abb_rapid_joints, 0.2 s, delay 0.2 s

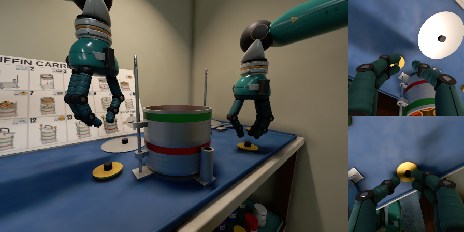R joints 107 98 -86 120 -80 78 -31, 423 -343 56, 0 0 -100, -26 -97 0, 20, tips 0 -19 145, 12 18 146, -12 18 146. L joints 129 43 -92 92 -70 80 28, 489 11 106, 0 0 -100, 70 -71 0, 20, tips 0 19 146, 12 -18 147, -12 -19 146. Torso joints 414. Base. Head -22 9. Camera 187 -34 152, 92 -36 -16, -37 -93 0
T_ROB_R: MoveAbsJ [106.8,97.7,-86.4,119.6,-79.8,78.0,-30.7], vmax, fine, tool0;
T_ROB_R: g_MoveTo 20.0;
T_ROB_R: Set_thumb [0.0,-19.1,145.0];
T_ROB_R: Set_index [11.5,18.2,146.4];
T_ROB_R: Set_middle [-11.5,17.9,146.5];
T_ROB_L: MoveAbsJ [128.8,42.8,-91.7,92.1,-70.1,79.9,28.0], vmax, fine, tool0;
T_ROB_L: g_MoveTo 20.4;
T_ROB_L: Set_thumb [0.0,19.3,145.8];
T_ROB_L: Set_index [11.5,-17.9,146.5];
T_ROB_L: Set_middle [-11.5,-18.5,146.4];
Set_torso [413.9];
Set_base [0.0,0.0,0.0];
Set_head [-21.5,9.1];

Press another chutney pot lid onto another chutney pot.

T_ROB_R: MoveAbsJ [104.0,96.9,-87.4,120.2,-82.8,74.6,-29.7], vmax, fine, tool0;
T_ROB_R: g_MoveTo 20.2;
T_ROB_R: Set_thumb [0.0,-19.2,145.0];
T_ROB_R: Set_index [11.5,18.3,146.4];
T_ROB_R: Set_middle [-11.5,18.0,146.5];
T_ROB_L: g_MoveTo 20.8;
T_ROB_L: Set_thumb [0.0,19.6,145.9];
T_ROB_L: Set_index [11.5,-18.2,146.6];
T_ROB_L: Set_middle [-11.5,-18.7,146.4];
Set_base [0.0,-0.2,0.0];
